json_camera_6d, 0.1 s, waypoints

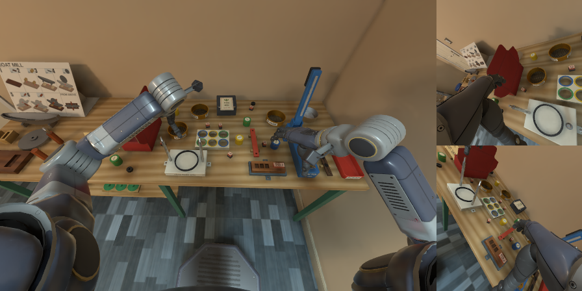R 222 33 527, 0 60 80, -43 -72 54, 96, tips 15 -25 115, 21 120 115, 4 120 117, -13 120 113, -28 117 92. L -180 -75 608, 0 61 79, 65 60 -46, 96, tips 15 26 115, 21 -119 116, 4 -120 117, -13 -120 113, -28 -117 93. Base. Camera 713, 0 -60 -80
{"right": {"position": [0.222, 0.033, 0.527], "rotation": [-0.902, 0.345, -0.260, -0.432, -0.722, 0.540], "gripper": 0.096, "thumb": [0.015, -0.025, 0.115], "index": [0.021, 0.120, 0.115], "middle": [0.004, 0.120, 0.117], "ring": [-0.013, 0.120, 0.113], "little": [-0.028, 0.117, 0.092]}, "left": {"position": [-0.180, -0.075, 0.608], "rotation": [0.759, -0.516, 0.398, 0.651, 0.604, -0.459], "gripper": 0.096, "thumb": [0.015, 0.026, 0.115], "index": [0.021, -0.119, 0.116], "middle": [0.004, -0.120, 0.117], "ring": [-0.013, -0.120, 0.113], "little": [-0.028, -0.117, 0.093]}, "base": [0.000, 0.000, 0.000]}

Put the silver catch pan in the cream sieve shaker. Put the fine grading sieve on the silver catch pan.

{"right": {"position": [0.221, 0.034, 0.526], "rotation": [-0.909, 0.335, -0.250, -0.418, -0.723, 0.550], "gripper": 0.096, "thumb": [0.015, -0.026, 0.115], "index": [0.021, 0.119, 0.116], "middle": [0.004, 0.120, 0.116], "ring": [-0.013, 0.120, 0.113], "little": [-0.028, 0.117, 0.092]}, "left": {"position": [-0.181, -0.074, 0.607], "rotation": [0.760, -0.515, 0.397, 0.650, 0.604, -0.460], "gripper": 0.096, "thumb": [0.015, 0.026, 0.115], "index": [0.021, -0.118, 0.116], "middle": [0.004, -0.119, 0.116], "ring": [-0.013, -0.121, 0.113], "little": [-0.028, -0.117, 0.093]}, "base": [0.026, -0.006, 0.004]}
